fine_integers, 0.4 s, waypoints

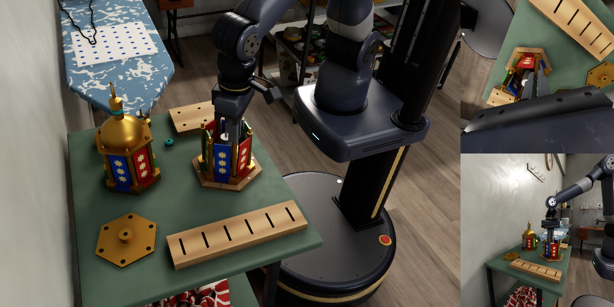R 446 169 152, 0 0 -100, 64 76 0, 7. Base. Camera 671 752 683, -25 -68 -68, -94 34 0
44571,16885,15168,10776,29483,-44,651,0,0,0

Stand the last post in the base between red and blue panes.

44599,16858,14358,10791,29480,-51,0,1,19,0
